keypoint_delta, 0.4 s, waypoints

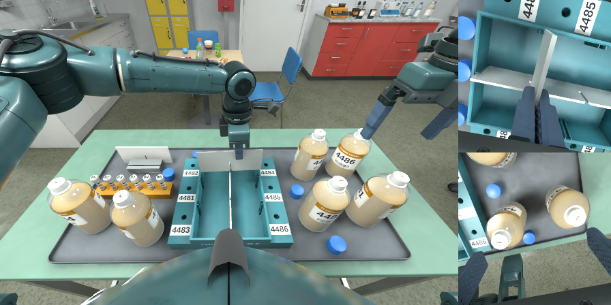R 328 215 272, 0 100 0, 100 0 0, 110. L 28 358 353, 6 100 0, 1 0 -100, 3. Base. Head 0 45. Camera 530, 0 71 71, 100 0 0

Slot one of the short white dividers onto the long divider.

R500500500 L500518500500499505500499496 B500500500
